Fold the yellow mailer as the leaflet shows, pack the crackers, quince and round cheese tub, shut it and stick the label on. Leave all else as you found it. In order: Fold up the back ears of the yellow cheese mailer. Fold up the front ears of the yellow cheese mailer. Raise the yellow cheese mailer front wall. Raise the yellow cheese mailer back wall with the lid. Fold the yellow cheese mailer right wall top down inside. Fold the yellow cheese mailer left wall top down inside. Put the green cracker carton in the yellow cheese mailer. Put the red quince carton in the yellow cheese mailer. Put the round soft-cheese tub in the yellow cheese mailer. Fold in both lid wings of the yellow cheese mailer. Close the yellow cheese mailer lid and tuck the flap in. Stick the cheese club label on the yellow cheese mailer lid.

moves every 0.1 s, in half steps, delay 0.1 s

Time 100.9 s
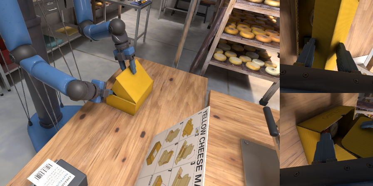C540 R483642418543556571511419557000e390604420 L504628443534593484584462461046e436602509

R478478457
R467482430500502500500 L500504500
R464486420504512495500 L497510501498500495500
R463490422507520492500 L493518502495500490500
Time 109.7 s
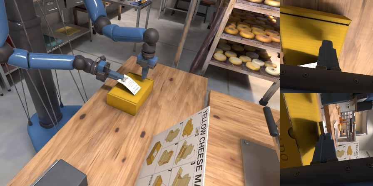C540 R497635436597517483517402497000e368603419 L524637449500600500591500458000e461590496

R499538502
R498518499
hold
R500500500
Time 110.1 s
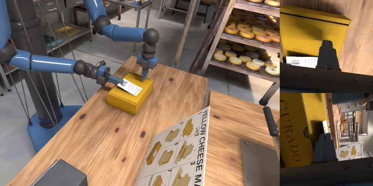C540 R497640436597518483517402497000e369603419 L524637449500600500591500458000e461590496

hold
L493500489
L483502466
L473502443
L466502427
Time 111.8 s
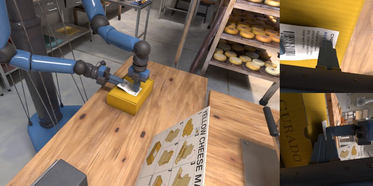C540 R497640436597518483517402497009e369603419 L515644428500600500591500458000e459586486

R496500500
R487498501
R475496503
R461494507
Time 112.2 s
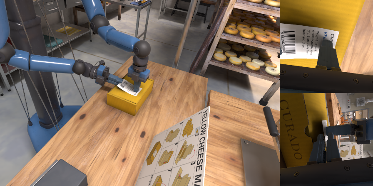C540 R493639437597518483517402497009e366603418 L515644428500600500591500458000e459586486

R450488502500500500531 L497502503500500500526
R438476487 L490490505
R436468478 L472482513
R440468477 L445484526
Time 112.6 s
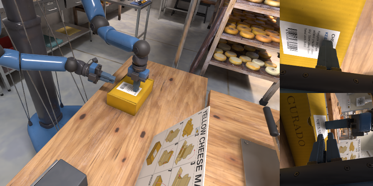C540 R482636435597518483518402497017e355599411 L513643429500600500591500458012e457589488

R448472480 L437496532
R456478486 L452508525
R471486491 L476516512
R491494495 L494518504
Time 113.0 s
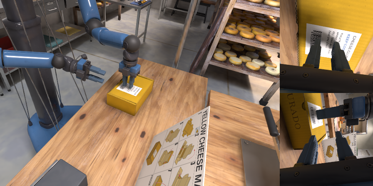C540 R471630431597518483517402497040e347595405 L502643434501600500591499458026e449594494

L500516500
L500508500
L500494500500500500535
R500500500 L501468503
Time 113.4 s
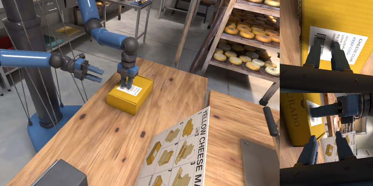C540 R471630431597518483517402497040e346595405 L501644434501600500591499458026e449595494

L504450506499500497524
L506456513496500494500
L508468529493500489500
L514474548491500479500
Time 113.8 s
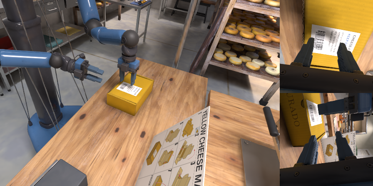C540 R471630431597518483517402497040e346595405 L502636436504600498590495458061e447596497

L517478558490500477500
L515482551489500479500
L513488535493500485500
L506496517498500493500
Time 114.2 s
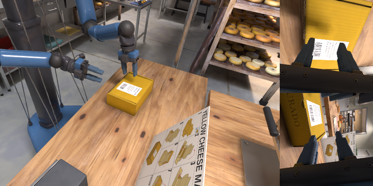C540 R471630431597518483517402497040e346595405 L506631448521597490588477459050e440601507

L501500503
hold
hold
hold
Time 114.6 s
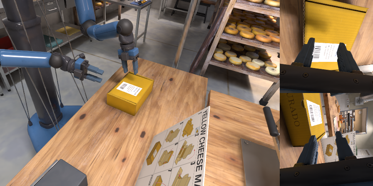C540 R471630431597518483517402497040e346595405 L506631449522597490588476459050e439601507

hold
hold
hold
hold
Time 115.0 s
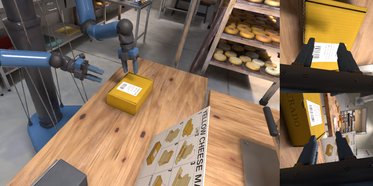C540 R471630431597518483517402497040e346595405 L506631449522597490588476459050e439601507

hold
hold
hold
hold
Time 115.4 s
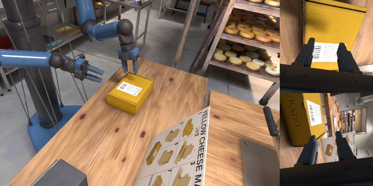C540 R471630431597518483517402497040e346595405 L506631449522597490588476459050e440601507

hold
hold
hold
hold
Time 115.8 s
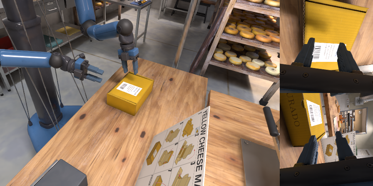C540 R471630431597518483517402497040e346595405 L506631449522597490588476459050e440601507

done
